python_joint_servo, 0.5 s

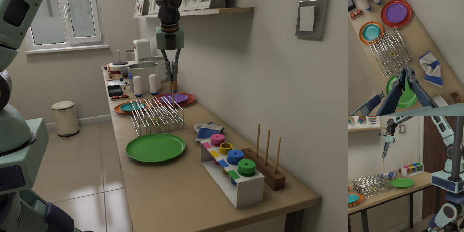R joints -11 29 12 87 11 54 -60, 556 262 253, 9 30 -95, 96 -26 0, 5. Torso joints 360. Base. Camera 284 -669 466, 26 89 -37, 95 -30 -5
arm.servo_j([-0.194, 0.499, 0.202, 1.517, 0.199, 0.949, -1.044])
arm.gripper.move(0.005)
torso.move(0.360)
base.move(0.000, 0.000, 0.000)

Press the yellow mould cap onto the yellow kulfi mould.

arm.servo_j([-0.417, 0.551, 0.203, 1.441, 0.122, 0.924, -0.780])
arm.gripper.move(0.000)
